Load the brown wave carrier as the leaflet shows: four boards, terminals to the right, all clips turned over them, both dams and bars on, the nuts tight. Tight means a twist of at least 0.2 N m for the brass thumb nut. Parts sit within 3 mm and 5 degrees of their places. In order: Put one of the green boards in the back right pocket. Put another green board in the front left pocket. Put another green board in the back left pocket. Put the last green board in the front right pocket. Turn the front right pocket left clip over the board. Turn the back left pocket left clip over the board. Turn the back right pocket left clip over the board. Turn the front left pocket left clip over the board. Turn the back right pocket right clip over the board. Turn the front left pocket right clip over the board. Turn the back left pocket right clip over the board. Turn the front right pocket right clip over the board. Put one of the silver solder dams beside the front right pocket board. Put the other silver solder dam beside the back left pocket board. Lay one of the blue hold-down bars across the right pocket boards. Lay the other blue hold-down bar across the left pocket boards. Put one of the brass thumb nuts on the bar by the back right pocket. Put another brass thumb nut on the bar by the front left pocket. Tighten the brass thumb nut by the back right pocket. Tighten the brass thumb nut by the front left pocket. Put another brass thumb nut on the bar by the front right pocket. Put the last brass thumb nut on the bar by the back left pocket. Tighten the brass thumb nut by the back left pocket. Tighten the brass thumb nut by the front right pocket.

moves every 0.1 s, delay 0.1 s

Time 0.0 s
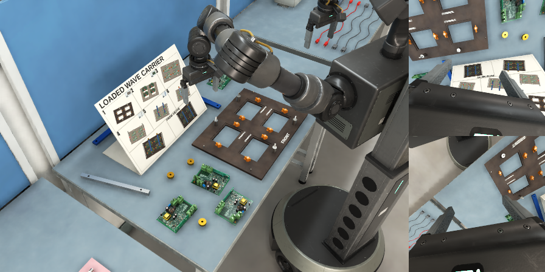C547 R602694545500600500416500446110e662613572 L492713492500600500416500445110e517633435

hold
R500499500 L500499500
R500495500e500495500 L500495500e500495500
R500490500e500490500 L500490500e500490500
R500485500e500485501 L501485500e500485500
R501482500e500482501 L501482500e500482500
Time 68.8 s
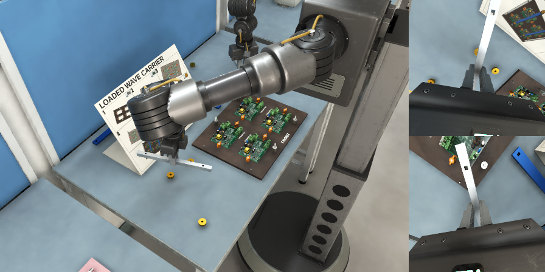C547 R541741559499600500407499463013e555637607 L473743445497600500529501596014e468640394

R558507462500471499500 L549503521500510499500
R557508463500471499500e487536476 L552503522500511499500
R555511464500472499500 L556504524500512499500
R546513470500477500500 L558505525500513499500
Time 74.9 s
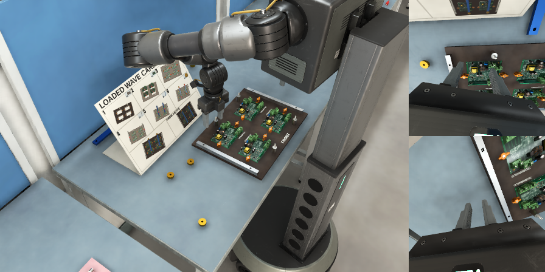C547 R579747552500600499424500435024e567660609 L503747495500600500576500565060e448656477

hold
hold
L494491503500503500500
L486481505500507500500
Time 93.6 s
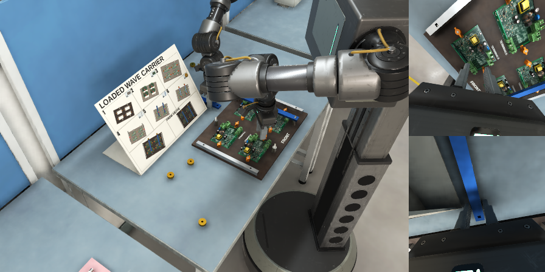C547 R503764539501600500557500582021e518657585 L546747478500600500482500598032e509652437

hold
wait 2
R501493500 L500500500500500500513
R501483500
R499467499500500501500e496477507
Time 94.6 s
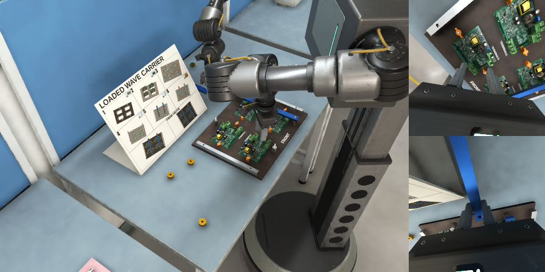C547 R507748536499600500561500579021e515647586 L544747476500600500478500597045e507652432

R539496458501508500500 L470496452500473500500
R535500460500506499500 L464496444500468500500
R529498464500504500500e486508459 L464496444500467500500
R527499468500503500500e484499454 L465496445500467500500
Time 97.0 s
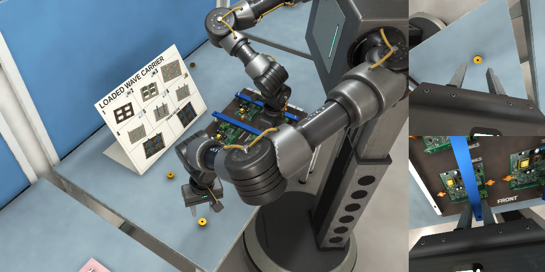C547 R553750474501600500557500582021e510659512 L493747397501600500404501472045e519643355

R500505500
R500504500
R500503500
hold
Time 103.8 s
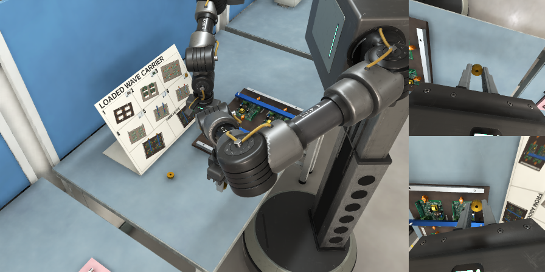C547 R497739485499600500402499521023e501640538 L513739420500600500440500420023e514645365

R534499557501464499500 L546498549500514500500e475502559
R535501559501464499500 L546499550500514500500e476500568
R535502559500464499500 L546501551500514499500e481503575
R535503559500464499500 L545502551500514499500e487504580
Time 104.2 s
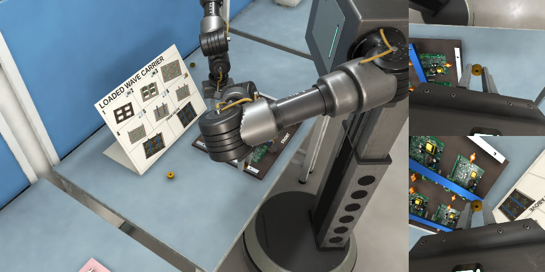C547 R511739508499600500404499471023e503636559 L531739440500600500426500433023e504645391

R534505558500464499500 L546504551500513500500e494504587
R533507556500465500500e521509556 L545506549500513500500e503507586
R532509553500467500500e528517559 L543508547500513500500e510513577
R530511550501469500500 L540511543500512499500e517519565
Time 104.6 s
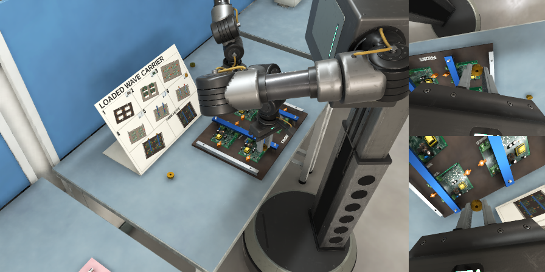C547 R524742531499600499429499430023e511639581 L549742460500600500415500448023e505649425

R524513540501475500500 L532513534501510500500e517518549
R516514526500483500500e523515530 L521514523501507500500e515516531
R507509512500492500500e515512518 L510509510e509510514
L503503503
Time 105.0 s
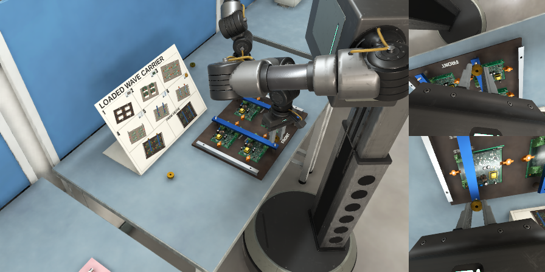C547 R532747543499600499450499414023e521645595 L559746471500600500410501457023e511655440

hold
R500500499
L500500500
R500502501500499500500 L500503501
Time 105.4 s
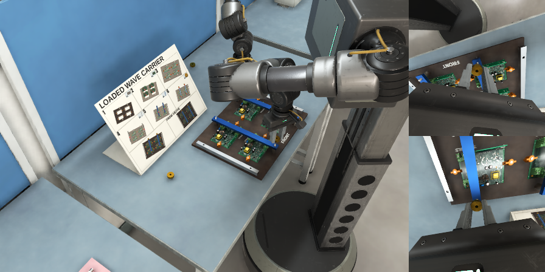C547 R531747543499600500450499414023e521645595 L559747471501600501410501457023e511655440

R499506500 L499508500
R498509500 L499511499
R498508499 L499509499
R499505500 L500506500
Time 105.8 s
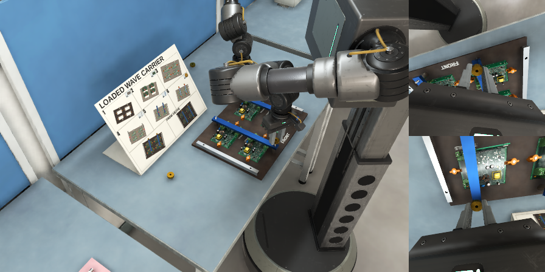C547 R531750543500600500450500413023e521647595 L559750471501600501410501457023e511658439

R500504500 L500504500
R501504500 L500504500
R501504500 L500504501
R500503500 L500503501
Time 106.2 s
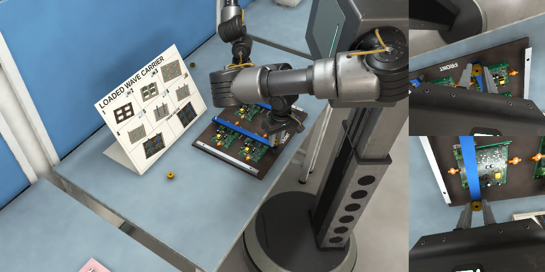C547 R531751543499600500450499413023e522648595 L559752471501600501410501457023e512660438

hold
R500501500
hold
hold
R500501500500524500500 L500502501500523500500
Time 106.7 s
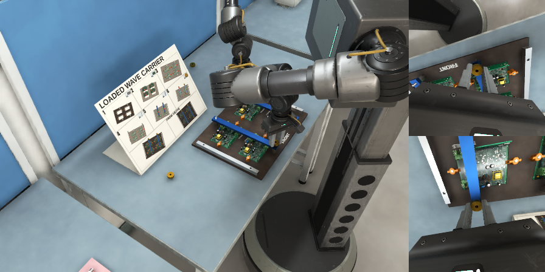C547 R531752543499600500450499413023e522648595 L559752471501600501410501457023e512660438

R501501500500548500500 L500502501500547500500
R501501500500561500500 L500502501500559500500e502504500
R501501500500562499500 L500502501500561500500
R501501500499563499500e503503501 L500502501500561500500
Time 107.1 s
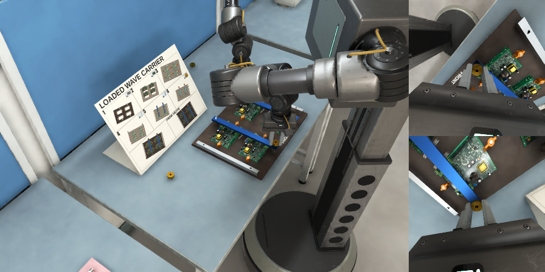C547 R531752543500600501405500469023e523650595 L559752471501600500404501528023e512660439

R501501499499562500500 L500502501501561500500
R501501499500562500500 L500502501501561500500e501504498
R501501499500562500500 L500502501501561500500
R500501499500563500500 L500502501500561500500
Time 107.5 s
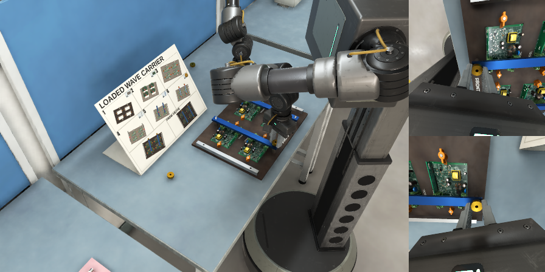C547 R531752543500600501415500553023e524651596 L559752471501600499457501590023e512659440

R500501499500562500500e502503501 L500502501500561500500e501502502
R500501499500562500500 L500502501501561500500e501506496
R500501499500563500500 L500502501501562500500
R500501499500563500500 L500502501501562500500
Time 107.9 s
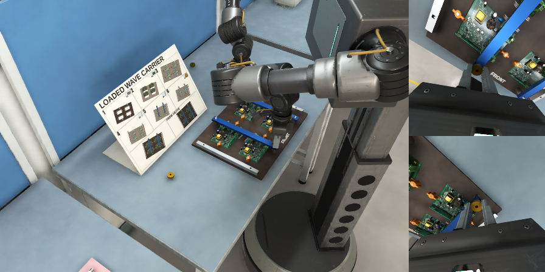C547 R531752543500600500474500597023e524652596 L559752470500600499530501595023e512659440

R499501499500562500500 L500502501500561500500e501502500
R499501499500562500500 L500502501500561500500e501506497
R499501499500562500500 L500502501501561500500
R499501499500563500500e501502501 L500502501501562500500
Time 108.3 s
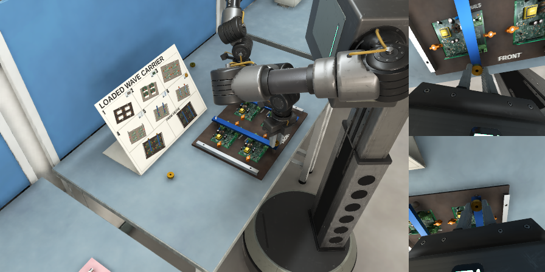C547 R531752543500600500566500576023e526655597 L559752470499600500595501531022e512659440

R499501499500562500500 L500502501500561500500e500504497
R499501500500562500500 L500502501500561500500
R499501500500562500500 L500502501500561500500
R499501500500563500500 L500502501500562500500e500501498
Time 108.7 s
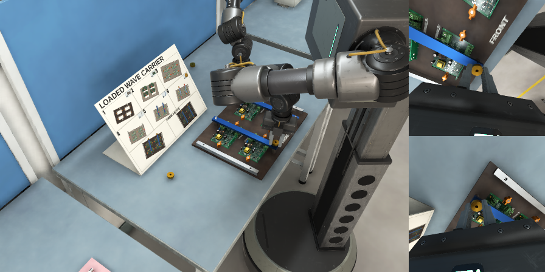C547 R531752542500600500600500499023e527656598 L559752470499600501586501449022e512659440

R499501500500562500500 L500502501500561500500e501507493
R499501501500563500500 L501502501500562500500
R499501501500562500500e503502503 L501502501500562500500
R499501501500562500500 L501502501500561500500
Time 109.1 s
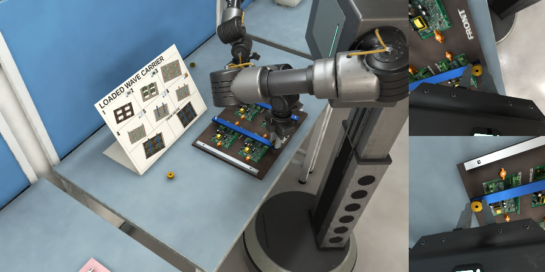C547 R531752543500600500565500424023e528657599 L558752470499600501519501402022e512659439

R500501501500560500500 L501502501500560500500e500505496
R500501501500547500500 L501502501500547500500
R500501501500532500510 L500502501500532500510
R500501500500517500509 L500502501500517500500
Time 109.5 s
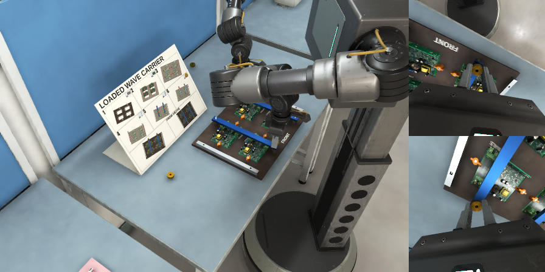C547 R531752543500600500503500400023e529658599 L558752471500600501455501411022e512659439

hold
hold
L500500499
hold
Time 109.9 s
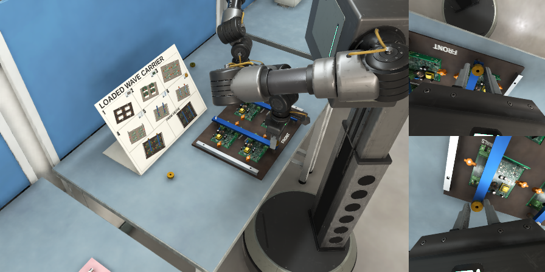C547 R531752543500600500497500400032e529659599 L558752471500600501450501413032e512659439

hold
hold
hold
R500500500500475500500e498497500 L500500500500475500500
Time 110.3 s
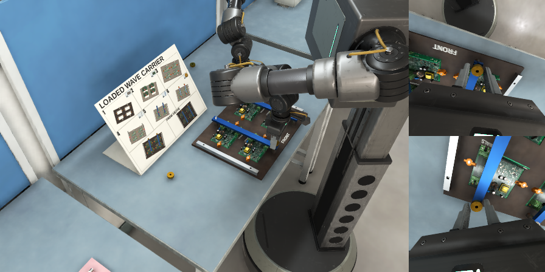C547 R531752543500600500498500400032e529659599 L559752471500600501450501413032e512659439

R500500500500451500500 L500500500500451500500
R500500500500437500500 L500500499500437500500
R501500500500437500500e497496499 L501500499500437500500
R501500500500436500500 L501500500500436500500
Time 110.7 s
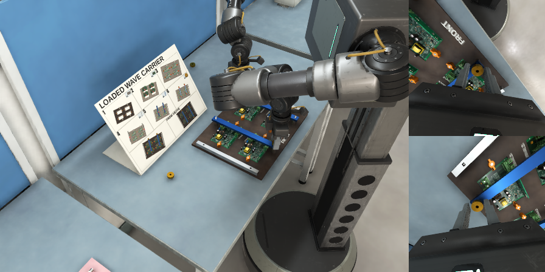C547 R531752543500600500568500426032e528657599 L559752471500600501524501403032e512662437

R500500500500437500500 L500500500500437500500e500499502
R500500500500436500500 L500500500500436500500
R500500500500437500500e496495498 L500499500500437500500
R501500499500437500500 L501500500500437500500e501502500
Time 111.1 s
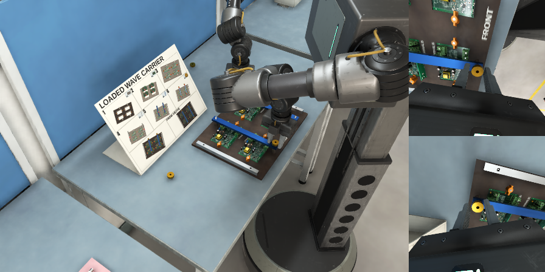C547 R531752543501600500600499506032e527656598 L559752471500600500590500457032e513663437

R500499499500437500500 L500500500500437500500e499494505
R500499500500436500500 L500500500500436500500
R500500500500437500500 L500499500500437500500
R500500500500437500500e497496498 L501500500500437500500e500498501
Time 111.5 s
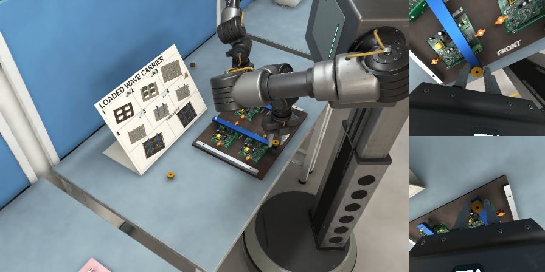C547 R531752543501600500559499581032e525654597 L559752471500600500590500543032e513663437

R500500500500436500500 L501500499500436500500e499494504
R500500500500436500500 L500500499500436500500
R501500500500436500500 L500500500500436500500
R500499499499437500500e497495499 L500500500500437500500e500497502
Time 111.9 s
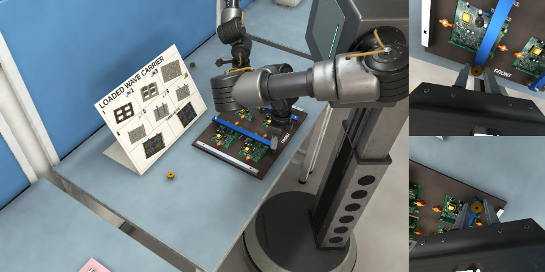C547 R531752543500600501474499596032e524653596 L559752471500600500523500597032e513663437

R500500500499437500500 L500500500499437500500
R500500500500436500500 L500499500499437500500e500500500
R500500500500437500500 L501500500500436500500
R500500499500437500500 L501500500500436500500e499497501
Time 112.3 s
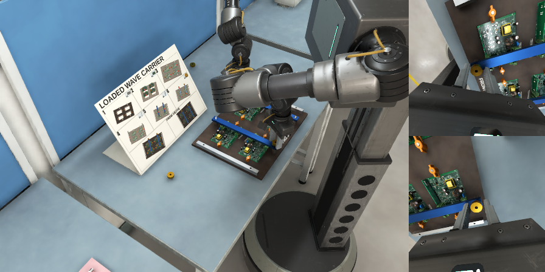C547 R531752543500600500409500541032e523651595 L559752471500600500439501580032e513664436

R500500500500436500500 L501500499500436500500
R500500500500437500500e497494498 L500499500500438500500e500500500
R501500501500440500500 L500500501500440500500
R500500500500452500500 L500500500500452500500e500501498
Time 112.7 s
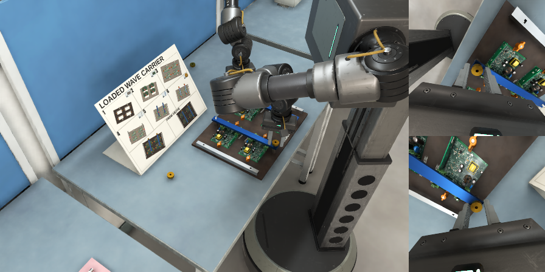C547 R531752543500600500411500455032e522650595 L559752471501600500400501504032e513664436

R500500499500468500468 L500500499500468500468e498493504
R500500500500484500500 L500500500500484500500
L500500500
hold
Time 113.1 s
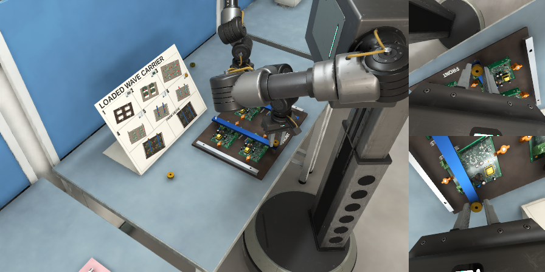C547 R531752543500600500428500431024e522649595 L559752471501600500403501474023e512662437

R500499499500500500500
hold
hold
hold
R500499500500525500500 L501500500500524500500e498493504
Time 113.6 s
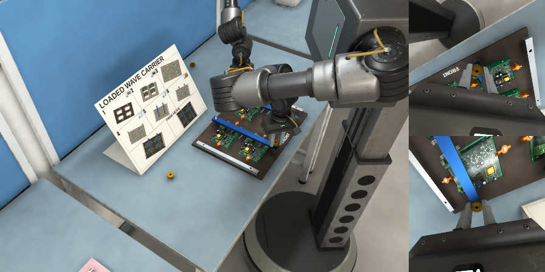C547 R531752543500600500428500431023e522649594 L559752471500600500403501475022e512662437

R500499500500549500500 L501500500500549500500
R500499500500563500500 L501500500500563500500
R500499499500564500500e502502502 L501500500500563500500e500499503
R500499499500564500500 L500500500500564500500e500502499
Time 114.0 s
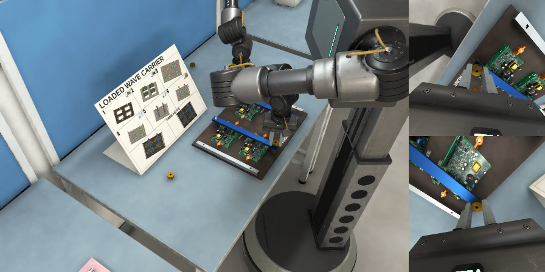C547 R531752543500600500401500489023e523651595 L559752471501600500408501538022e512659439

R500499499500563500500 L500500500500564500500
R499499499500563500500 L500500500500563500500
R499500499500563500500e503503502 L500500500500563500500e500501500
R499500499500564501500 L500500500500564500500
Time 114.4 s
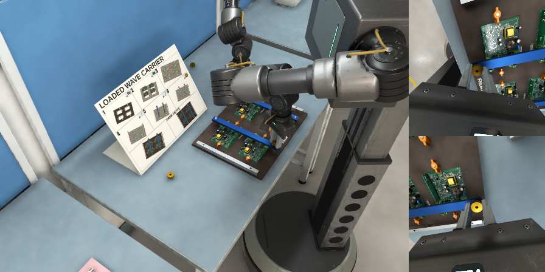C547 R531752543501600501428500570023e524652596 L559752470500600500471501596022e512659440

R499500499500564501500 L500500500500564500500
R499500500500563500500e502502502 L500500501500563500500e500496505
R499499500500564500500 L500500501500564500500e501504498
R499500500500564500500 L500500501500564500500
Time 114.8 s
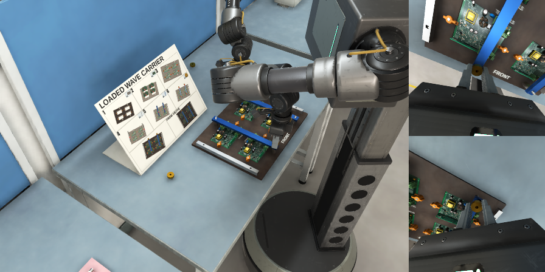C547 R531752543501600500509500600023e525653597 L559752470500600499556501583022e512659440

R499500500500563500500 L500500501500563500500
R499500500500564500500 L500500502500564500500e500502499
R499500500500564500500 L500500502500564500500e500506496
R499500500501564500500 L500500502500564500500
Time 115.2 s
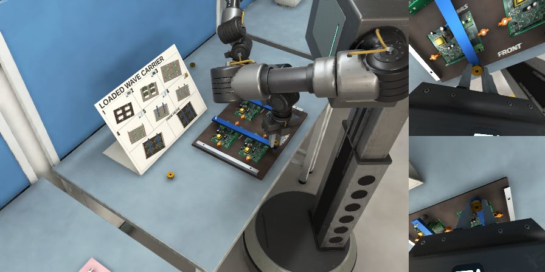C547 R531752543501600499583500556023e527655598 L559752470499600500600501509022e512660440

R499499500501564500500e501501500 L500500502500564500500e498498501
R499499500500564500500 L500500502500564500500e500504496
R500500500500563500500 L501500502500563500500
R500500500500563500500 L501500501500563500500
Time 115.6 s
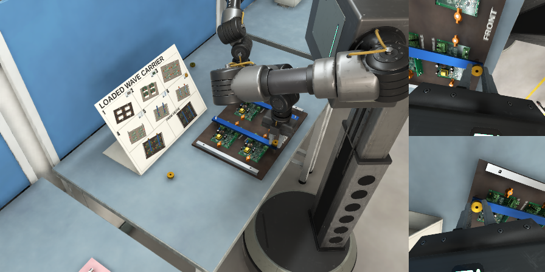C547 R531752543500600500596500471023e528657598 L559752470499600500570501428022e512660439

R500500500500564500500e503502502 L501500501500564499500e499499498
R500499500500564500500 L501500501500564499500e500504495
R500499500500561500500 L501500501500561500500
R500499500500547500500 L501500501500548500500
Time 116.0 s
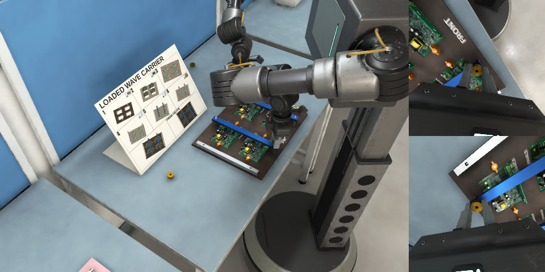C547 R531752543500600500538500408023e529658599 L559752471500600501488501401022e512660439

R500499500500532500510 L501500501500532499510
R500499500500516500509 L501500501500516500500
hold
R501500500500501500500 L501500500
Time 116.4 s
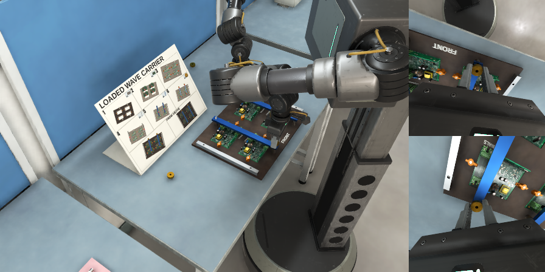C547 R531752543500600500499500400033e529659599 L559752471500600501450501413031e512659440

hold
hold
hold
hold
hold
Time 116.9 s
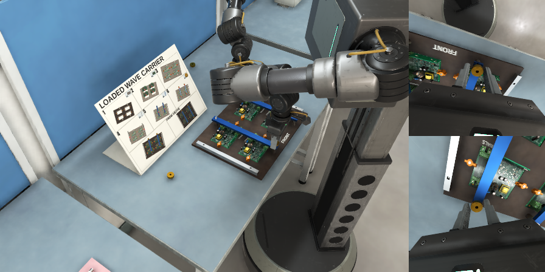C547 R531752543500600500499500400032e529659599 L559752471500600501450501413032e512659440

R500500500500476500500e497496499 L500499500500476500500
R500500500500452500500 L500499500500451500500
R500500500500440501500 L500500500500437500500
R501500500500440500500 L500501499500437500500
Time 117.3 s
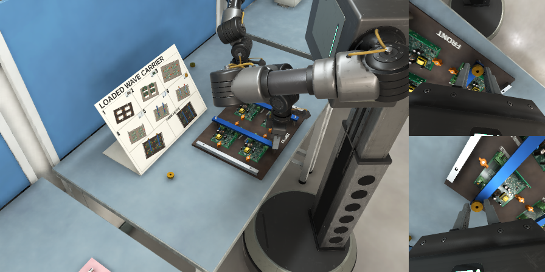C547 R531752543500600500549500413032e528658599 L559752471500600500503500400032e512661438

R500500500500439500500e497495499 L500500500500437500500
R500499500500438500500 L500500500500436500500e501505497
R500499500500438500500 L500500500500436500500e500497503
R500500500500438500500 L500500499500437500500
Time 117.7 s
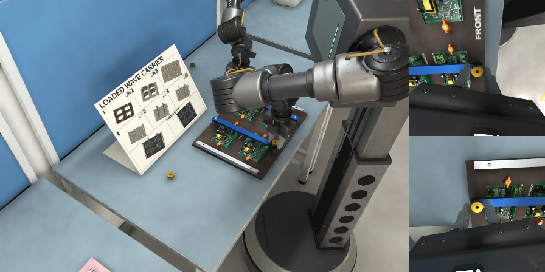C547 R531752543500600500598500481032e527656598 L559752471500600500579500439032e513663437

R500500500500439500500 L500499500500437500500
R500500500500438500500 L501500500500436500500e500499502
R500500499500438500500e495495497 L500500500500436501500e499494506
R500500499500439500500 L500500500500437501500
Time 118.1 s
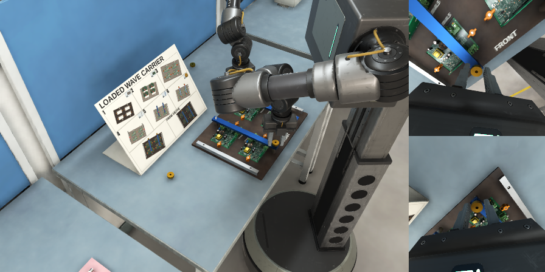C547 R531752543501600500579499561032e526655598 L559752471500600500597500522032e513662438

R500500500500438500500 L500500500500436500500
R500500500500438500500 L500500499500436500500e499497502
R500499500500438500500 L500500499500436500500
R500499500499439500500e497495498 L500500500500437500500e500499501
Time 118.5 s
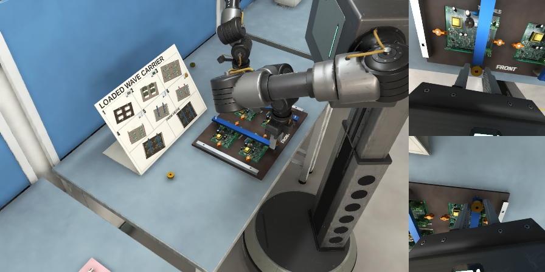C547 R531752543501600501504499600032e525654596 L559752471500600500544500590032e513662438

R500500500499439500500 L501500500500436500500
R500500500500438501500 L500499500500436500500e499497501
R500500500500438501500 L501500500500437500500e498496501
R500499500500439500500 L500500500500437500500
